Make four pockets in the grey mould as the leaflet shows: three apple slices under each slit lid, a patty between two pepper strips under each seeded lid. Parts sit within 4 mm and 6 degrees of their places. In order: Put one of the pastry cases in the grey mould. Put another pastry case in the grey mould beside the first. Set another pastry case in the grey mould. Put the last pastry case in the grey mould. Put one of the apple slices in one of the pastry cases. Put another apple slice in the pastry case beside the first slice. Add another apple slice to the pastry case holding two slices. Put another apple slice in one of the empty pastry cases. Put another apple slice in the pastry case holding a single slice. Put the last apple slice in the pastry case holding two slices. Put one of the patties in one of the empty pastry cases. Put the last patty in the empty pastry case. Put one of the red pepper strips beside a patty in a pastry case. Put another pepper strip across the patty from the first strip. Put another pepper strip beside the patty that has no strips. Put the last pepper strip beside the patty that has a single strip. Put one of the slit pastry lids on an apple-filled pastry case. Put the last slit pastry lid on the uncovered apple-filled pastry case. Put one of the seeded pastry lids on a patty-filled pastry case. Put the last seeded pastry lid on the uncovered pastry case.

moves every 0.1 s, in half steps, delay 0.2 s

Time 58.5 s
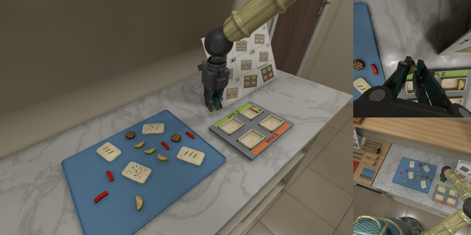C541 R533607392499600500596501529015e617473358

R603500503500476500500
R600502503499476499500e598514489
R597508506500474497500e595520489
R582514507500478497500e577522492
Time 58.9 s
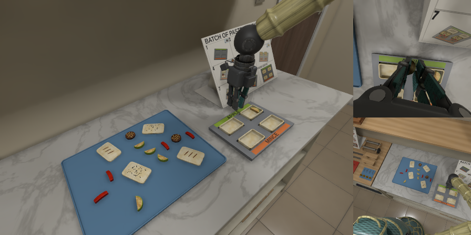C541 R555607393499600500588501547015e640473356

R559520506500486497500
R532518503500492497500
R511508501
hold
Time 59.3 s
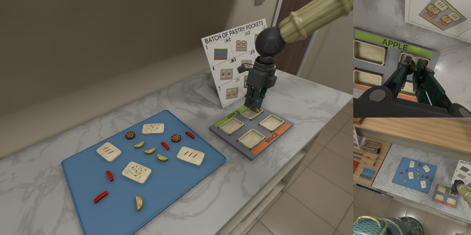C541 R571610394499600500581500559015e657478354

hold
hold
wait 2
R497500500
hold
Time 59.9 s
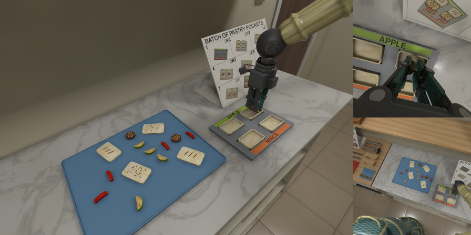C541 R572611394500600500580500559015e658478354

hold
hold
R499510499
R497522500
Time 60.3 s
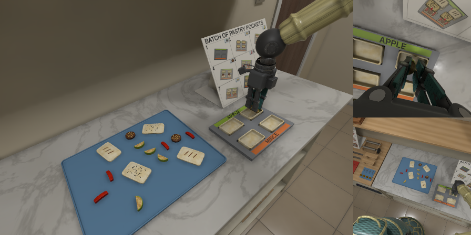C541 R572611394500600500580500559015e657478355

R497522500
R500514500
hold
hold
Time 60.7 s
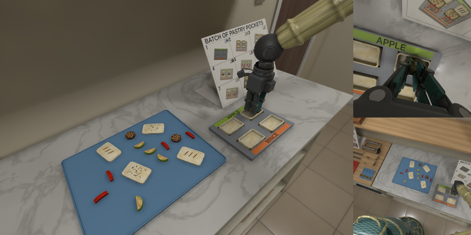C541 R571615394500600500580500559015e655479356

hold
hold
R499500499500500500514
hold
hold
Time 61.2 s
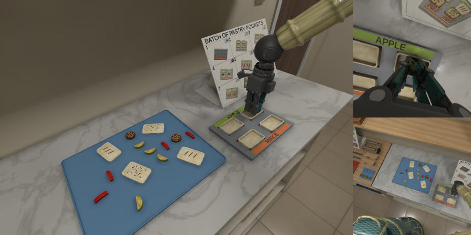C541 R571615394500600500580500559015e655480356

hold
R500490500
R500476500e515496492
R485468487500502500500e505488490
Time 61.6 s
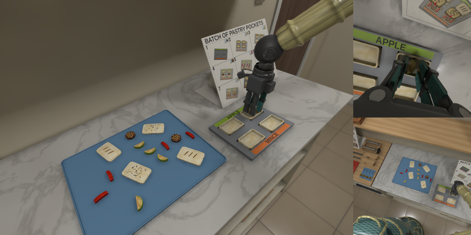C541 R571615394500600500580500559029e655480356

R461470466500504500500e478476490
R435478446500506500500e446468495
R417488430500506500500e422464498
R408494419500508500500e408466497
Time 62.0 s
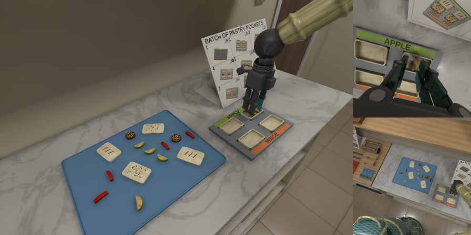C541 R568610391500600500581500558029e654477354

R406498418500510500500e401470495
R406500418499510501500e400472494
R405500419499508501500e397474491
R405498419499508501500e397478485
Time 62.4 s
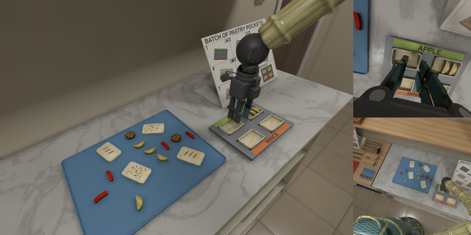C541 R549608375501600501585499553029e635469353

R405500419499508501500e398482480
R406500418499510501500e398484477
R405498419499510501500e398488474
R405498419499508501500e399490470
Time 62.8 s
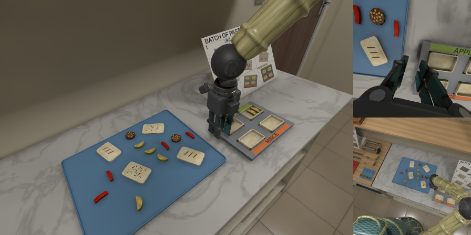C541 R529608358501600500588499548029e611464350

R405500419499508501500e402494467
R405500419500510503500e403496464
R406498421501510501500e407498460
R405498419499510501500
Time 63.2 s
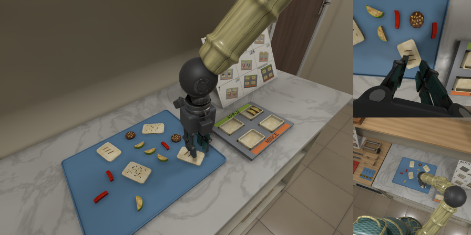C541 R508608340501600500591499541029e589461343

R406500421499508501500
R407502422499508501500e413508455
R412504424499508501500e418514458
R425510436500508503500e430516461
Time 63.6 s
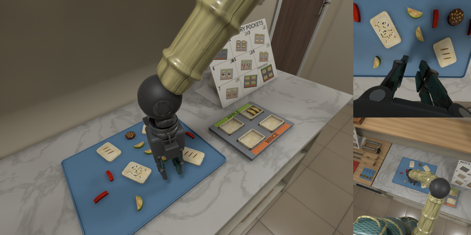C541 R488608323501600500594499535029e568461333

R444516453500506503500e445516472
R467514473e465514483
R485506489e486506494
Re499502501
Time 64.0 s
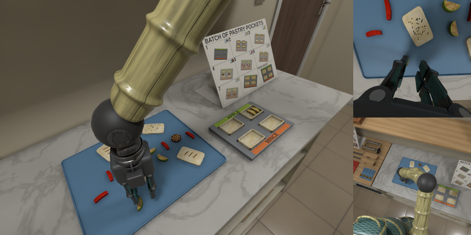C541 R472611309500600500596499530029e552464324

hold
R501500501500500500500
R499510501
R496526498
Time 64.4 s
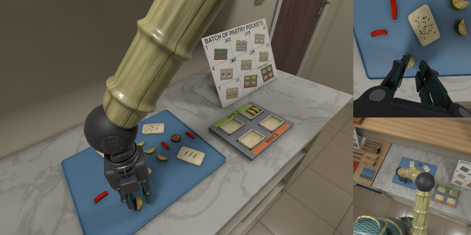C541 R470611307500600500596500529029e550465324

R496534498
R496530498
R497520500
R500512500
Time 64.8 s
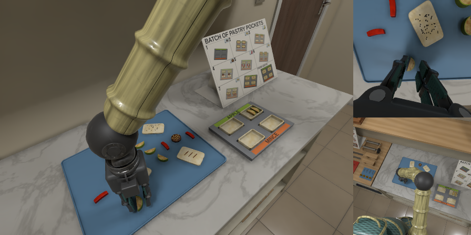C541 R470616307500600500596500529029e547467323

R500506500
R500502500
hold
hold
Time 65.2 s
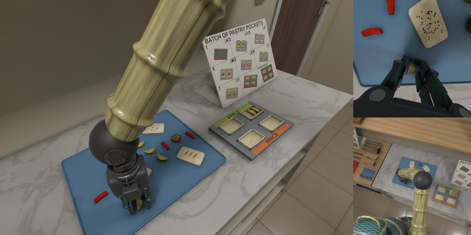C541 R469619307500600500596500529029e545469323

R500500500500500500485
hold
hold
hold
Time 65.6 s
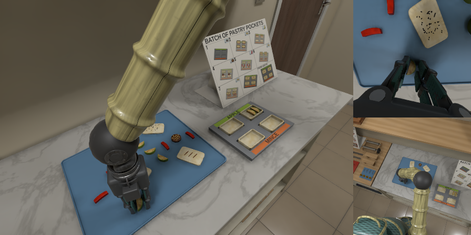C541 R469619307500600500596500529017e545469323

R500488500e510498505
R501468499e521486505
R512452508500498500500e538476509
R531448526500496500500e554470518
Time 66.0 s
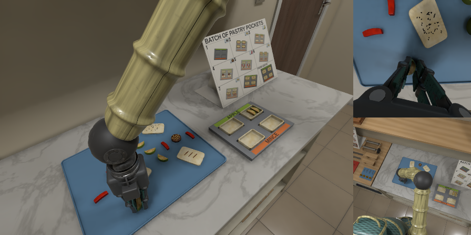C541 R469618307500600500596500529015e546469323

R555460545500494500500e569474532
R575474564500492500500e582480542
R587488575500492500500e588488549
R591496579500492500500e588494549
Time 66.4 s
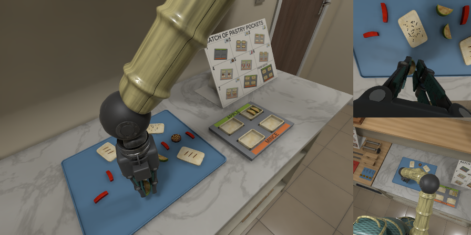C541 R478608314499600500594500533015e557463327

R591500579500490497500e588496547
R591500577500490497500e590500542
R591500577501492499500e593502540
R591500579501492499500
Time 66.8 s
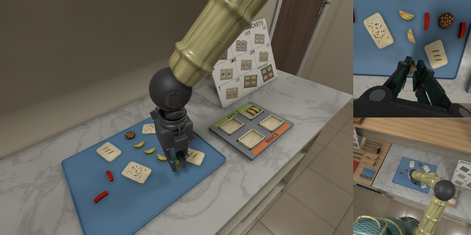C541 R497607331500600500592500539015e577461338

R591500579501492499500
R590500578501490499500e599510532
R590498578501490499500e605516532
R593500578501492499500e602518526
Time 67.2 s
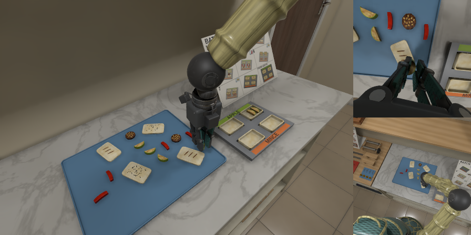C541 R517607348499600500589501545015e598462346

R591500579501492499500e601518519
R590500578501490499500e600522515
R590498578500492497500e599524510
R591500579500492497500e596526507
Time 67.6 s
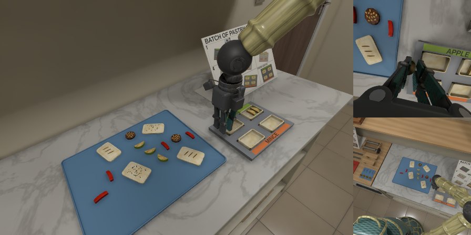C541 R537607365499600500586501551015e621466352

R588502579501492499500e592528506
R584504575501492499500e585530504
R572512561501492499500
R553518546501494499500
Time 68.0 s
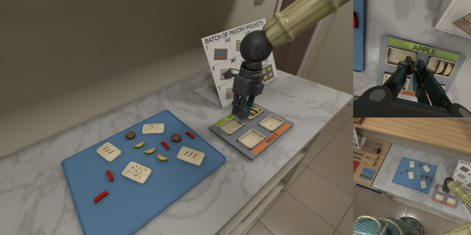C541 R557608382499600500583501556015e643472354

R528516528
R511508512
hold
hold
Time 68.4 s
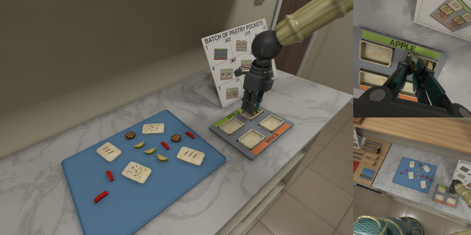C541 R567611390499600499581501559015e654478355

hold
R497510500
R497520500
R497520500
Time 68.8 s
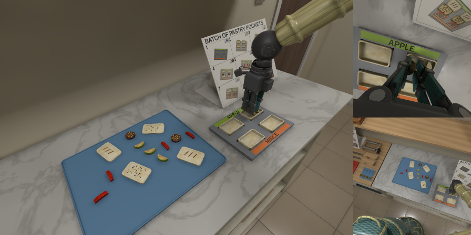C541 R567611391500600500581500559015e654477355

R499512499e498510507
R499506499
hold
hold
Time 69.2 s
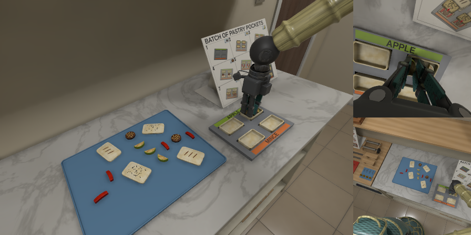C541 R567615391500600500581500559015e652479357

hold
hold
R500498500500500500514
hold
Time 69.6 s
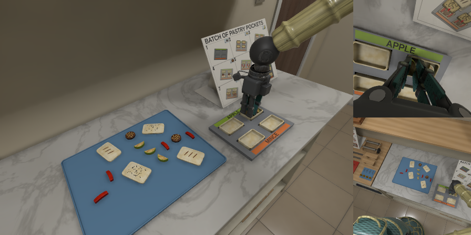C541 R566615391500600500581500559015e652479357

hold
hold
hold
R499488499
R499474499
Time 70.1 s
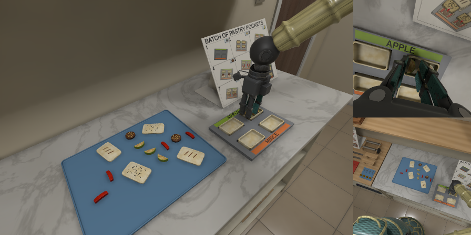C541 R566615391500600500581500559029e652479357

R476468492500490500500
R444472480500478500500e469492504
R411482473501464499500e441498516
R388492466501454499500e418504523
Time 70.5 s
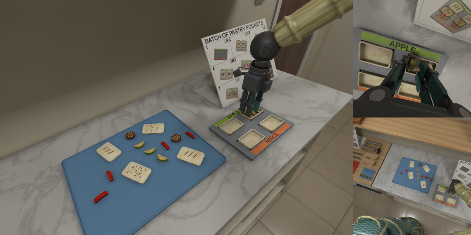C541 R565611390500600500579500561029e652477356

R380496463500450500500e407508522
R379498462499450501500e406512521
R379498462499450501500e406516521
R379500462501448501500e404518517
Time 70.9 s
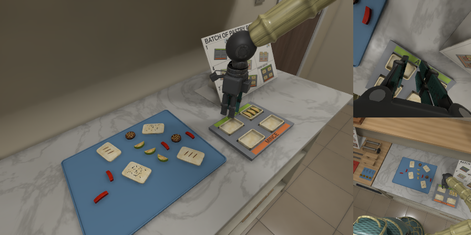C541 R543608384501600500556499583029e635477360

R377500463501448501500e404522514
R377500463500448503500e405526511
R379500462500448503500e406528507
R379500462501448501500e406532504
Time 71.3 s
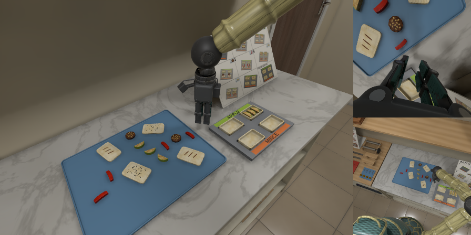C541 R516608376501600500521499598029e614481363

R377500463500450500500e404534501
R377500463499450501500e402536497
R381502465500448503500e407538493
R387506465501448501500e411542492
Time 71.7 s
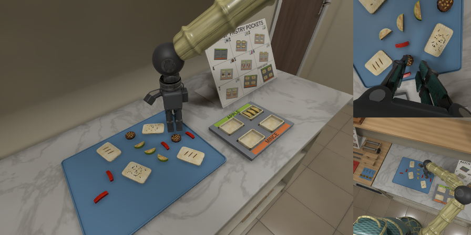C541 R490608367501600500483500598029e593488364

R409512472501460501500e424540491
R433518480501472501500e444532492
R464514490500486503500
R487506498500496503500
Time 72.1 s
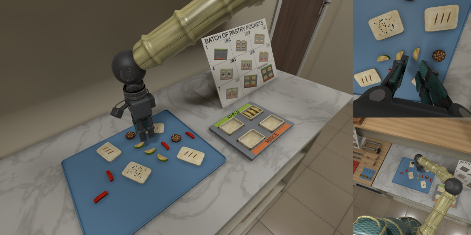C541 R467609360501600500449501586029e573496362

hold
hold
hold
hold
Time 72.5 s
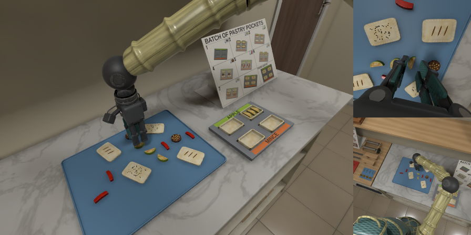C541 R462611359500600500444500583029e569499362

hold
R503500500
hold
hold
hold
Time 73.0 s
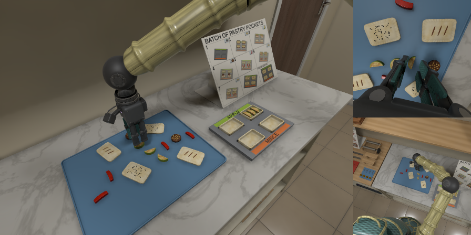C541 R462611359500600500444500583029e569499362

R499518496
R500534492500498500500
R502536493
R500524497
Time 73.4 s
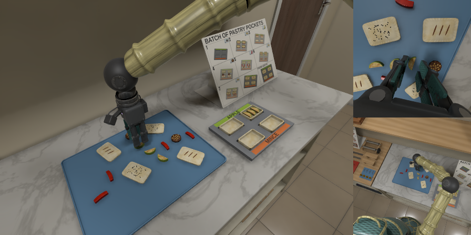C541 R462614358500600500444500583029e569499362

R500514500
R500508500
R500504500
hold
